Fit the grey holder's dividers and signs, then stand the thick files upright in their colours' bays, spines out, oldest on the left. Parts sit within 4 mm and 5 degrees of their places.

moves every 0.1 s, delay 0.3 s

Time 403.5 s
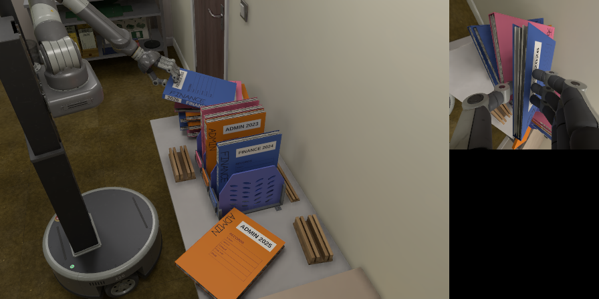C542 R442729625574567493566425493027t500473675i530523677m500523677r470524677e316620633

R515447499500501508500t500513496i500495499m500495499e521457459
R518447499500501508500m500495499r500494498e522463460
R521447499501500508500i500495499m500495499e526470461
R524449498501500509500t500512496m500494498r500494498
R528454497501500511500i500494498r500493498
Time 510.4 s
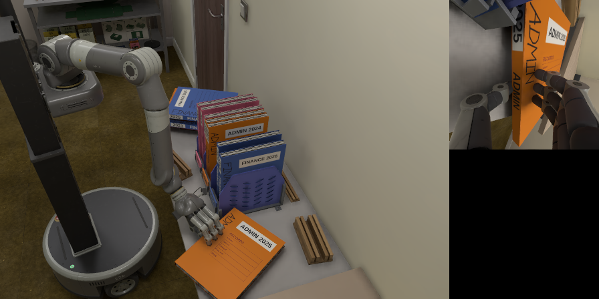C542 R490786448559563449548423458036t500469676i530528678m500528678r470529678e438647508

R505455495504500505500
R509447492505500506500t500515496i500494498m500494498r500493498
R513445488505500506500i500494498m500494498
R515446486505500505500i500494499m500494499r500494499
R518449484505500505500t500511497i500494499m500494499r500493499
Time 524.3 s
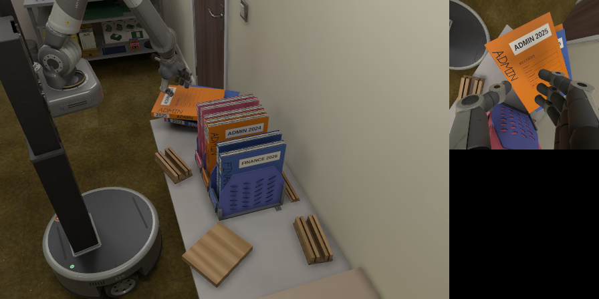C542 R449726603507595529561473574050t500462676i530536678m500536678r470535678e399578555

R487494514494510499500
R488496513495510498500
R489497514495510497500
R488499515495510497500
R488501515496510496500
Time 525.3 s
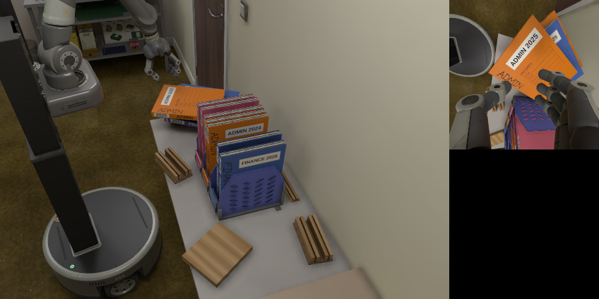C542 R436721620521598503585480549050t500462676i530536678m500536678r470535678e378573579

R487511514499510493500
R486512513499509493500
R486514511499509492500
R486515510500509491500
R486516510501509490500
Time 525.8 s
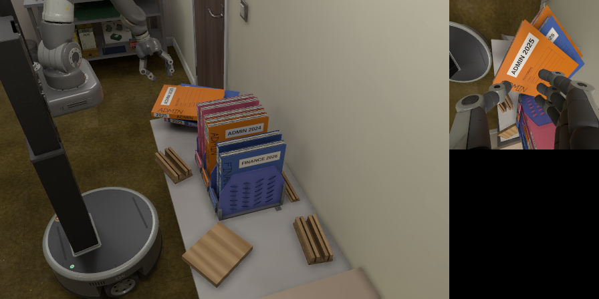C542 R429726627533594495589470533050t500462676i530536678m500536678r470535678e370576593

R486517509501509489500
R486518508501509489500
R487520506503508488500
R488522504504507486500
R489523503505506485500
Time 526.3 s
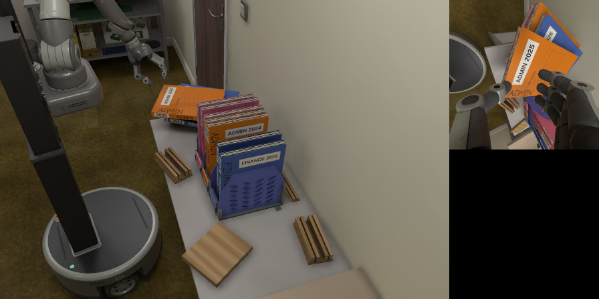C542 R421734633548587488587454518050t500462676i530536678m500536678r470535678e352586613

R491523502505505486500
R495524500506505487500
R498524497506504487500
R500523496506503487500
R503520497505502489500
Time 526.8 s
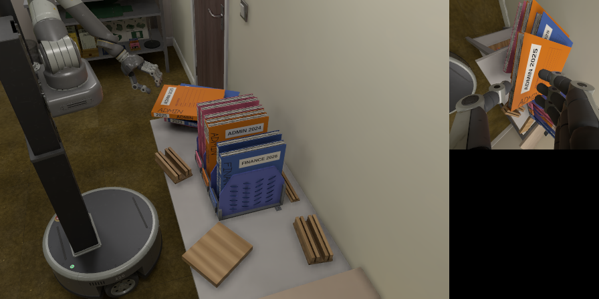C542 R416747635567573487574432503050t500462676i530536678m500536678r470535678e318612629

R506516498503501492500
R505509498502501496500
hold
R500501499500500500500
hold
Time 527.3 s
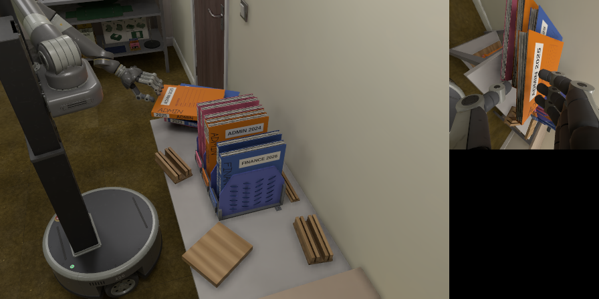C542 R418757633580559489558419493050t500462676i530536678m500536678r470535678e296644630

R500500500
Re502496501
hold
hold
R506505499
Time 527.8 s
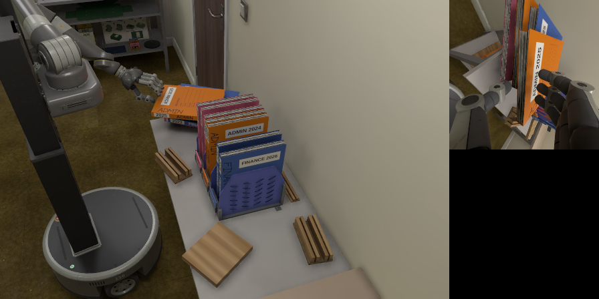C542 R418757633580559489558419492050t500462676i530536678m500536678r470535678e295646630

R512509498
R515507498
R515504498
R513502498
R511501498
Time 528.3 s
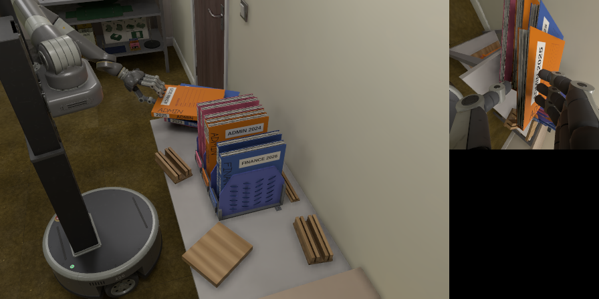C542 R422760633580558489558419492050t500462676i530536678m500536678r470535678e296649631

R506500499
R502499500
R500499500
Rt500508500i500492500m500493500r500492500
Rt500512500i500489500m500489500r500488500
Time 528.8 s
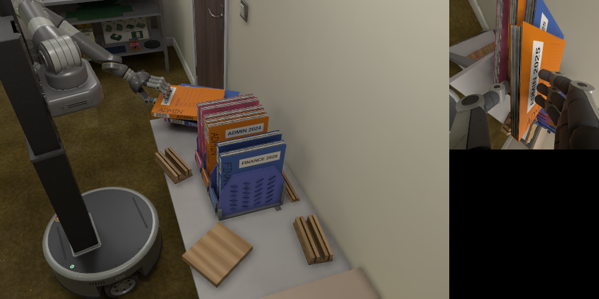C542 R427761632580559489558419492050t500462676i530536678m500536678r470535678e299653634

Rt500512500i500489500m500489500r500488500
Rt500497500i500489500m500489500r500489500
Rt500503499i500501500m500501500r500499500
Rt500511497i500500499m500501499r500498498
Rt500518495i500499499m500500499r500497498
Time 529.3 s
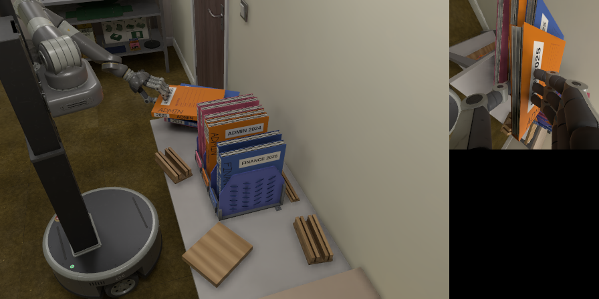C542 R427761632580559489558419492035t500468677i530526678m500526678r470526679e299653634

Rt500518495i500495498m500495499r500495498
Ri500493498m500494499r500493498
Rr500492498
hold
hold
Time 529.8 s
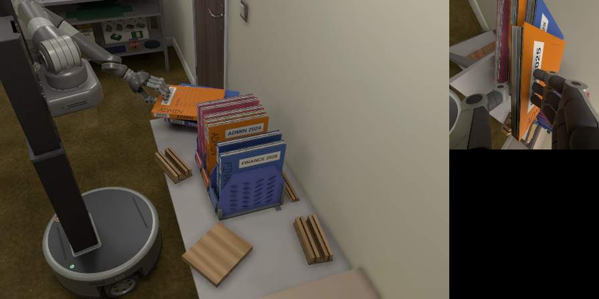C542 R427761632581558489558419492033t500469676i530526678m500526677r470526678e299654634

R502484499500500503500r500493498
R503468499501500505500
R504459499502500507500
R505454499501500508500t500514496m500495498
R505451499501500508500r500493498e531429485
R506453499501500507500t500513496i500493498m500494498r500492498
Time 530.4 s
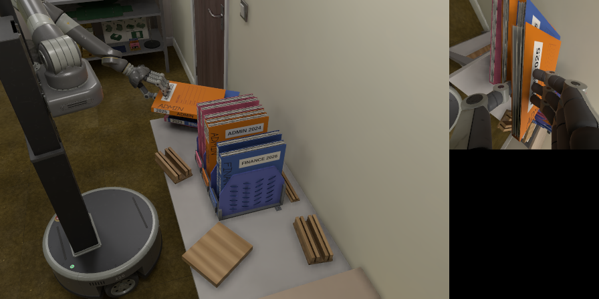C542 R428752632578562490561421492031t500471675i530524677m500525678r470525678e301645634

R507454498501500507500
R509455499501500507500t500513496i500494499m500495499r500493498e535438468
R511454499501501507500e533446463
R511454499501500507500t500513496m500496499r500494498e534450457
R514453499501500508500i500495498m500495499r500493498e535454454
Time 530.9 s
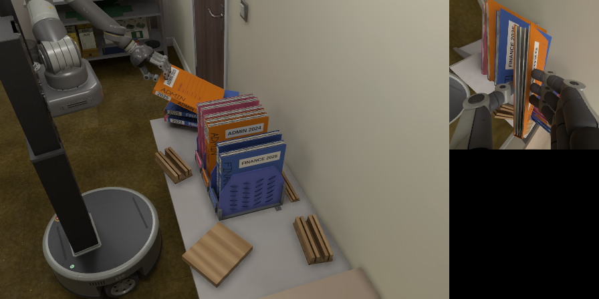C542 R432727631569572491572431491024t500474675i530521677m500521676r470521677e317608625

R518452498501500508500i500494498e534462454
R522450498502500509500t500512496m500495499r500493498e536468453
R526451497502500511500t500513496e541474455
R530457496502500513500m500495499r500493498e540483467
R528460494502502514500i500495499
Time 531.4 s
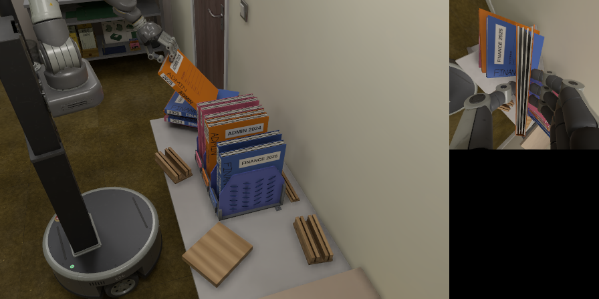C542 R441703630557582493581443490021t500475675i530520677m500520677r470520677e336581602

R520457490502506513500m500494498r500491497
R514453482502509510500i500494498
R514455471502512508500i500493497m500493497
R517459463501514507500
R517462459501514506500
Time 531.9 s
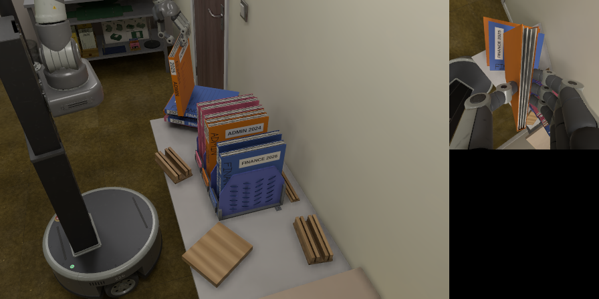C542 R454681626533594494592466482022t500476675i530521678m500521678r470521679e356571583

R514462458500514505500
R511462459500514504500t500515495i500494499r500493498
R511462460500514503500
R511463459499513503500
R510463458498513503500
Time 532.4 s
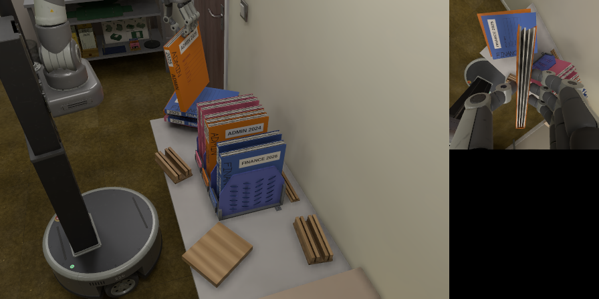C542 R462660604518598491588480457021t500475676i530519677m500519677r470519677e361569572

R509463457498513502500
R509465456499513501500
R508467454499513501500t500515495i500493498m500493498r500491497e505502511
R508470453499514501500
R508474453499514500500
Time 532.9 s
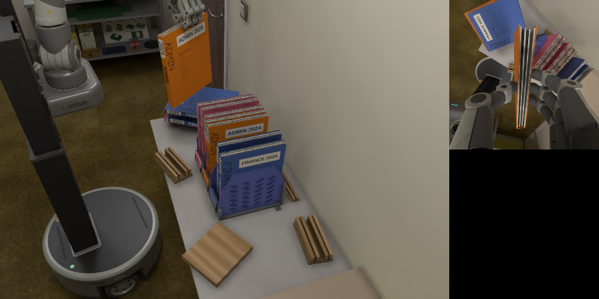C542 R467641581510599488575485436021t500475676i530519678m500520677r470519678e364568567

R509479450500513499500
R509484447500513498500
R510490446500512497500
R509494448501511497500
R508496448502511496500
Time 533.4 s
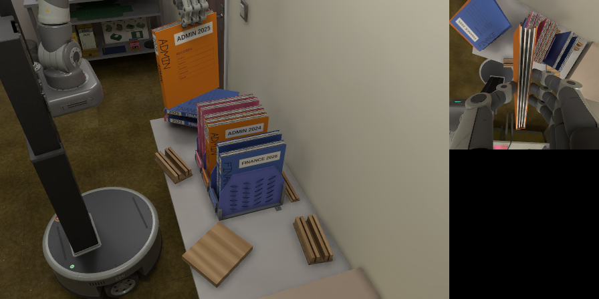C542 R472629554507599487556486419021t500475676i530519678m500519678r470519678e369569572

R507498447502510495500
R506499451502509495500
R504499458503508495500
R502498466503506496500
R500496476502504497500
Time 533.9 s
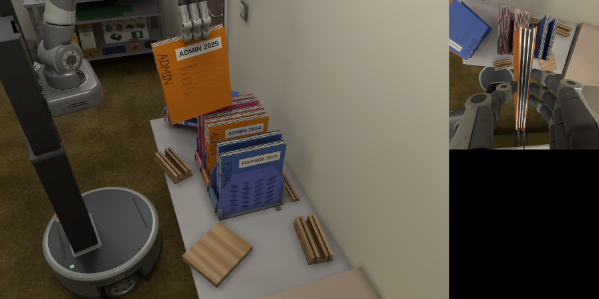C542 R478629524510599489537486408021t500475677i530519679m500519678r470519678e380572572

R499496486501502497500
R499496495500501498500
hold
hold
R499495500
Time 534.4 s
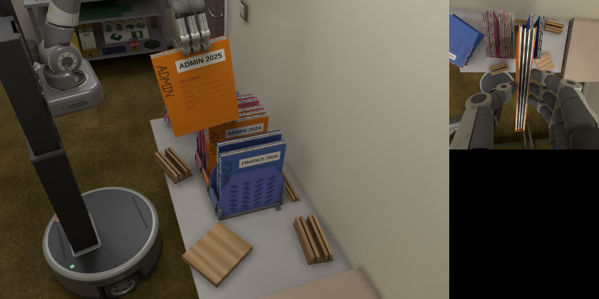C542 R479630509514599492528489405021t500475677i530519679m500519678r470518678e387573569

Rt500517494i500493497r500493498
hold
R499496501
hold
R498496501
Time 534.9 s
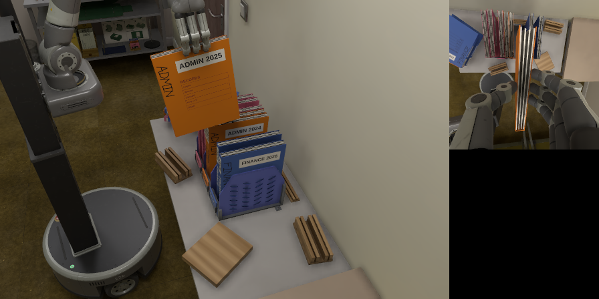C542 R479630509515599492528488405020t500475677i530519679m500519678r470518678e387573569

R498496501
hold
R499495501
hold
Rt500518493i500492496m500493497
